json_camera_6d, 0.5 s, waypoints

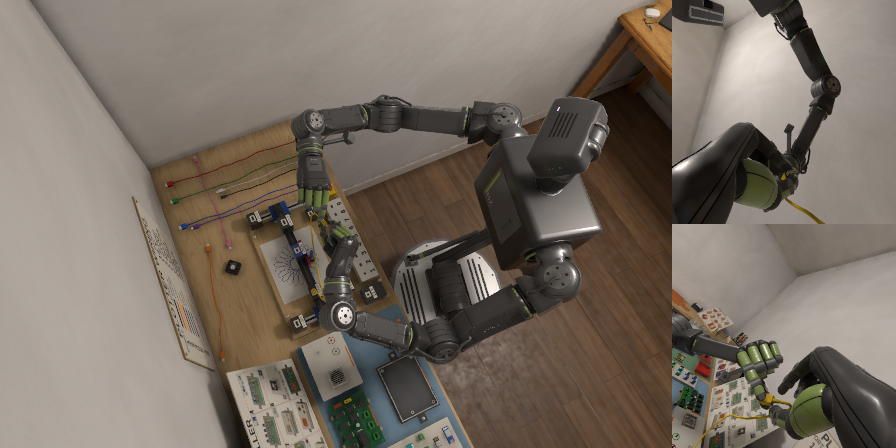R -41 -21 1113, -5 93 36, 22 36 -91, 7, tips 16 31 124, 16 62 126, 6 44 74, -10 40 66, -21 39 60. L -24 4 1125, -56 -72 41, -75 65 11, 0, tips 15 -37 124, 16 -57 126, 6 -45 63, -10 -43 56, -22 -42 51. Base. Camera 1424, 3 -38 -92
{"right": {"position": [-0.041, -0.021, 1.113], "rotation": [0.975, -0.035, 0.219, 0.217, 0.357, -0.909], "gripper": 0.007, "thumb": [0.016, 0.031, 0.124], "index": [0.016, 0.062, 0.126], "middle": [0.006, 0.044, 0.074], "ring": [-0.010, 0.040, 0.066], "little": [-0.021, 0.039, 0.060]}, "left": {"position": [-0.024, 0.004, 1.125], "rotation": [0.346, 0.244, 0.906, -0.750, 0.652, 0.111], "gripper": 0.000, "thumb": [0.015, -0.037, 0.124], "index": [0.016, -0.057, 0.126], "middle": [0.006, -0.045, 0.063], "ring": [-0.010, -0.043, 0.056], "little": [-0.022, -0.042, 0.051]}, "base": [0.000, 0.000, 0.000]}

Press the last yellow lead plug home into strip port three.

{"right": {"position": [-0.042, -0.020, 1.116], "rotation": [0.975, -0.026, 0.220, 0.214, 0.359, -0.908], "gripper": 0.000, "thumb": [0.015, 0.039, 0.124], "index": [0.017, 0.053, 0.126], "middle": [0.006, 0.043, 0.074], "ring": [-0.010, 0.040, 0.065], "little": [-0.021, 0.039, 0.059]}, "left": {"position": [-0.024, 0.004, 1.125], "rotation": [0.346, 0.244, 0.906, -0.750, 0.652, 0.111], "gripper": 0.000, "thumb": [0.016, -0.048, 0.121], "index": [0.018, -0.046, 0.122], "middle": [0.006, -0.045, 0.063], "ring": [-0.010, -0.043, 0.055], "little": [-0.021, -0.041, 0.051]}, "base": [0.001, 0.000, 0.000]}
